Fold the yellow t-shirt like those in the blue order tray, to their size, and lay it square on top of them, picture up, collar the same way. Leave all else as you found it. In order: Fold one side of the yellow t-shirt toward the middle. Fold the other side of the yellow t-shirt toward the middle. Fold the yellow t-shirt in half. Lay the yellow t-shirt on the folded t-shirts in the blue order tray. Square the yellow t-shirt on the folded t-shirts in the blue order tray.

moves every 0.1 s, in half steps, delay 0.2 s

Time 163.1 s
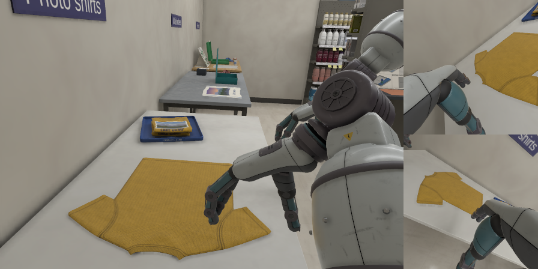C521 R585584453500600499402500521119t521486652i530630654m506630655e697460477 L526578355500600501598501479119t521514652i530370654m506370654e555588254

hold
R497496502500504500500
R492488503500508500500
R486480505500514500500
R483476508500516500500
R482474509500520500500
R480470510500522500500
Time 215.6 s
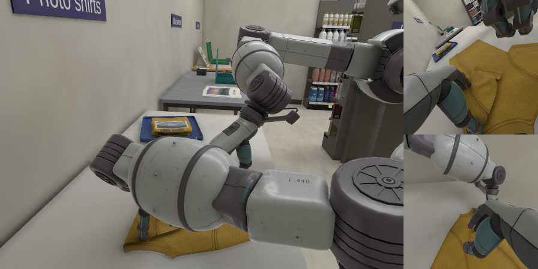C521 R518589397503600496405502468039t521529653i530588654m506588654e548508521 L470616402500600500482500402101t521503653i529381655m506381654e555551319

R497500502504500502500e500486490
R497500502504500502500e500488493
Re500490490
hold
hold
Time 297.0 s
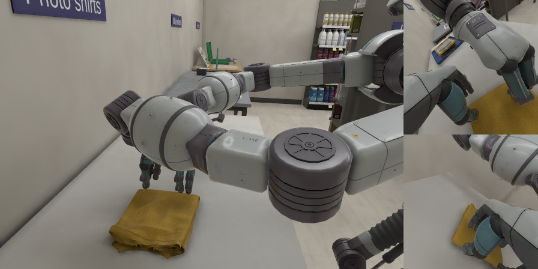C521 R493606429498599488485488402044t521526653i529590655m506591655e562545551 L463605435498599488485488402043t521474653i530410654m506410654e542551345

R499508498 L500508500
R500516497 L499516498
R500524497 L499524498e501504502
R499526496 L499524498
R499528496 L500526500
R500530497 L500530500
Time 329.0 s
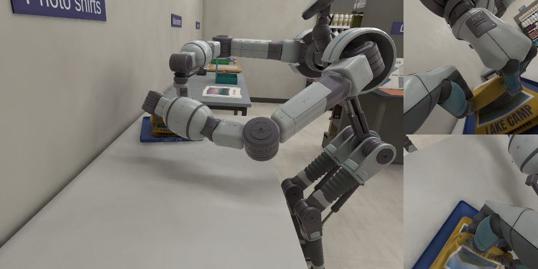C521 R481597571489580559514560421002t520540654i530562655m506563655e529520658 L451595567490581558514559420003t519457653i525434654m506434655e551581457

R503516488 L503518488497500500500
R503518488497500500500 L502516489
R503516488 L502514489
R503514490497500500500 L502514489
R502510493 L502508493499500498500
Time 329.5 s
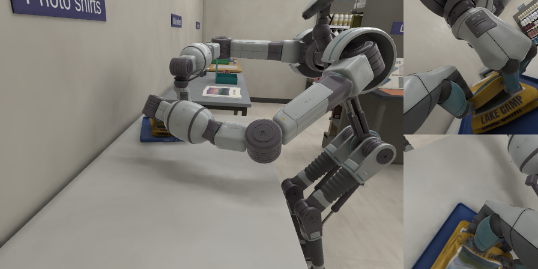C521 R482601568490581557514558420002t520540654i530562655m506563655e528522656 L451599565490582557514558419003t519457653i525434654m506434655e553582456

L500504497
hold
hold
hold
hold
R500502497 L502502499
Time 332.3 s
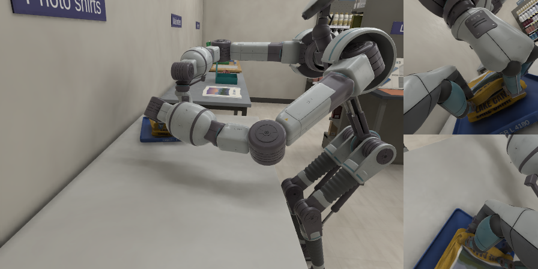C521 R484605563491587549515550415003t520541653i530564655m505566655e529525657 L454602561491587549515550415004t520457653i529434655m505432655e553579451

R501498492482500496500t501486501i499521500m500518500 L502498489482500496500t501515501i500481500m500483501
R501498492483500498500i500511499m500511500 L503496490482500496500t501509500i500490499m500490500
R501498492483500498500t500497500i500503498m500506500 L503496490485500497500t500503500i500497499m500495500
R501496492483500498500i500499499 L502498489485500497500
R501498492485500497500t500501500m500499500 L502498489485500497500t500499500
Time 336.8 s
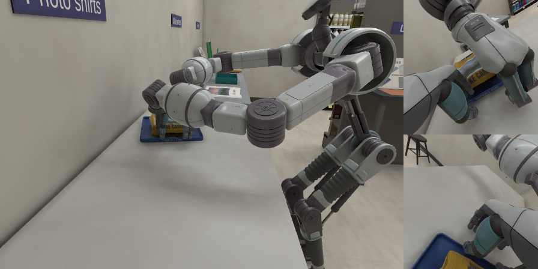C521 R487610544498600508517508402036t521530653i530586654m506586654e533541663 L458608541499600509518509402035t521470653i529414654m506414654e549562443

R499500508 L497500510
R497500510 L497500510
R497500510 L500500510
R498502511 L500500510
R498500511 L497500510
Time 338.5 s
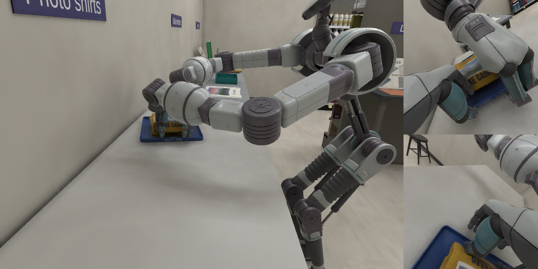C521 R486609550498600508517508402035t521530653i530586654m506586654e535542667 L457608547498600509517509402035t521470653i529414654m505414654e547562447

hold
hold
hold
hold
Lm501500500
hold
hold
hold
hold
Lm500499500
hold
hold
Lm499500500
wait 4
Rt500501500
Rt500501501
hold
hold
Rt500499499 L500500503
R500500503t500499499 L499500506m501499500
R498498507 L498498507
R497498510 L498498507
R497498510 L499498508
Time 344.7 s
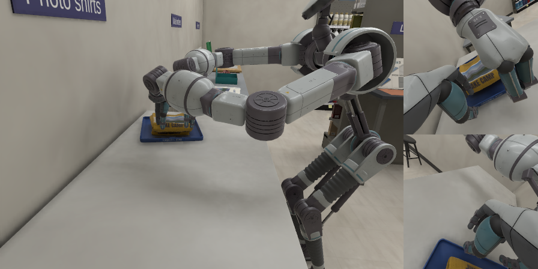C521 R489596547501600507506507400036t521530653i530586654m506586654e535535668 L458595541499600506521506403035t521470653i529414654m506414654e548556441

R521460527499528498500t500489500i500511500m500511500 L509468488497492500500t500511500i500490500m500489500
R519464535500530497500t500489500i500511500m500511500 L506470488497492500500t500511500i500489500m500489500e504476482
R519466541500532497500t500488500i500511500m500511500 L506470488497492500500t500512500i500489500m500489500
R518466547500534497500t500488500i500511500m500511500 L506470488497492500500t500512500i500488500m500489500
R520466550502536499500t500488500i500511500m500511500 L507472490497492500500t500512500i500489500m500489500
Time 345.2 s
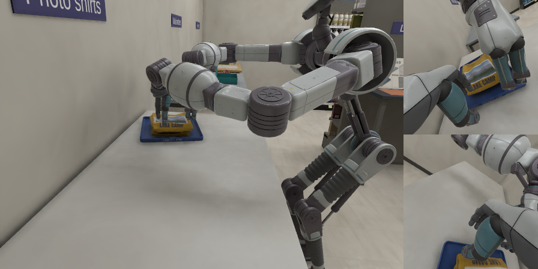C521 R495586555504600506478507403070t521513653i530603654m506603654e541528679 L460587537499600504529504404069t521487653i529397654m505397654e549550437

R521468554502536499500t500488500i500511500m500511500e542470551 L507470490497492500500t500512500i500489500m500489500
R520470555502536499500t500489500i500511500m500511500e543472550 L507472490498490497500t500511500i500489500m500489500
R516472558502536499500t500489500i500510500m500512500e545476549 L507474490498490497500t500511500i500490500m500489500
R515474556503536498500t501489500i500507501m500512500e544482547 L507476490497490500500t500510500i500493501m500489500
R514476555503536498500t501489499i500507500m500511500e540480540 L508474491497490500500t500511499i500492500m500489500
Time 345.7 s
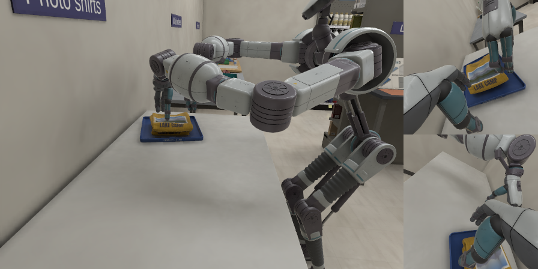C521 R499579567507600505451508413102t521497653i530619654m506619655e552522692 L462580535500600502536502407101t521503653i530381654m505381654e550546434

R513476553503534498500i500505500 L508476491497488500500
R513478553502534499500i500506499m500504500 L507478490497488500500i500494499
R510482553503532498500 L508480491497488500500m501498500
R508482554503532498500 L510478493496488498500
R507482555503532498500 L510480493496488498500
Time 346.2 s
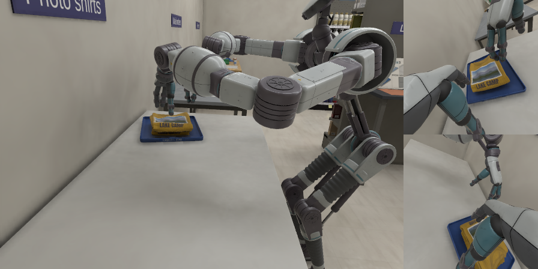C521 R503573581510599505428510432119t522486652i530628654m506630655e562518702 L464574532500600499545499411119t521513652i530372654m505370654e552542430

R508482557503532498500 L508482491496488501500
R506482558504532499500e535484523 L508484494496486501500
R506482558504532499500 L508484494497486500500
R505484559504532499500 L509486496497486500500
R504488562505532496500 L511490494497486500500
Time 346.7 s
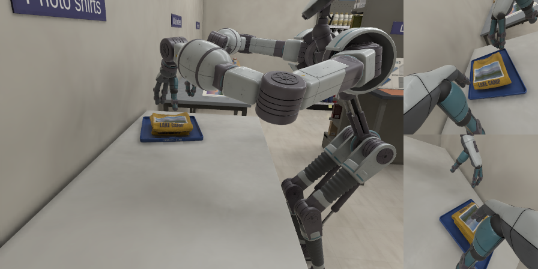C521 R505568597513599504410513458119t522486652i530628654m506630655e572515709 L466569530501600496556496417119t521514652i530372654m506370655e553538428

R503488563505532496500 L510490497496486501500
R503488563504532499500 L509492496496484501500
R503490563504532499500 L510494497496484501500
R501490567506532498500 L512494496497484500500
R498492564506530498500e528492514 L510496497497486500500e502486493
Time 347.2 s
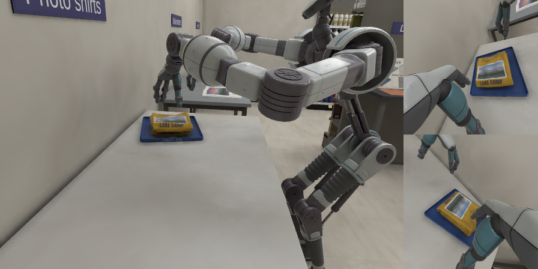C521 R506566611515599503403515482119t522486652i530628654m506630655e581515714 L469568529501600493566494425119t521514652i530372654m506370655e554536426

R499496541504520499500 L506498498497490500500
hold
hold
R499500498
hold
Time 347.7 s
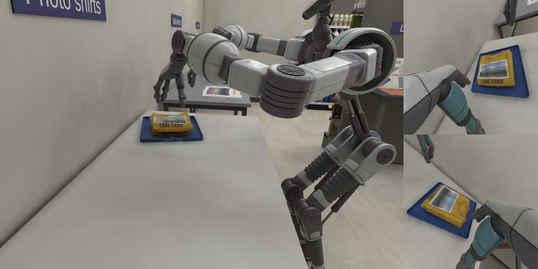C521 R506565620517599503401517497119t522486652i530628654m506630655e586515717 L470567529502600492571493430119t521514652i530372654m506370655e555534425

hold
hold
L500502500
hold
hold
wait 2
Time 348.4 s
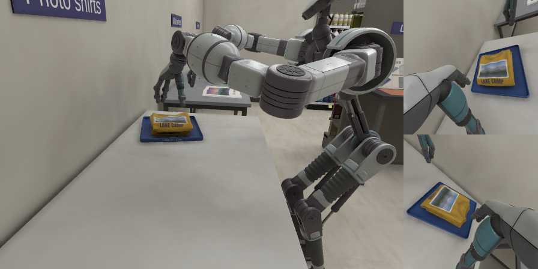C521 R506564620517599503401517497119t522486652i530628654m506630655e585515716 L470567529502600492571493430119t521514652i530372654m506370655e555534425

hold
hold
hold
hold
hold
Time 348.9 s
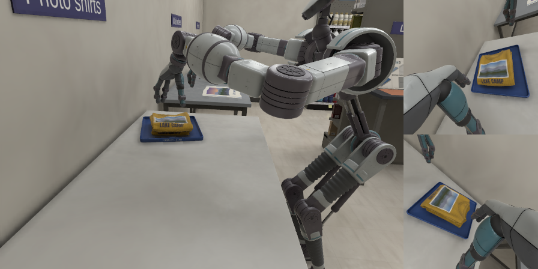C521 R506564620517599503401517497119t522486652i530628654m506630655e585515716 L470567529502600492571493430119t521514652i530372654m506370655e555534425

hold
hold
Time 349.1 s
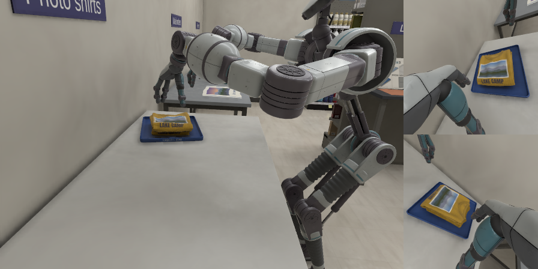C521 R506564620517599503401517497119t522486652i530628654m506630655e585515716 L470567529502600492571493430119t521514652i530372654m506370655e555534425

hold
hold
hold
hold
hold
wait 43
done
